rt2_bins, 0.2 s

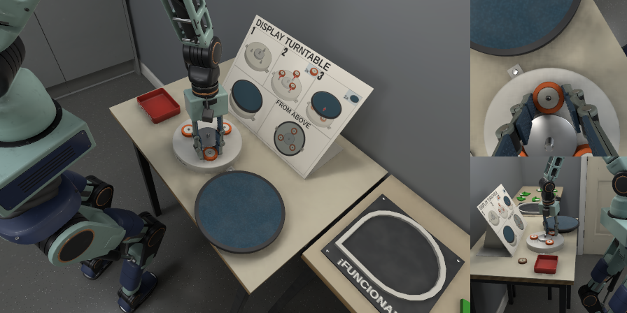R 308 -273 57, -11 -16 -98, -81 59 0, 42. Base. Camera -123 -563 696, 55 27 -79, 52 -85 8

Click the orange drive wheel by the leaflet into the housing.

0 128 128 129 128 128 128 194 128 128 128
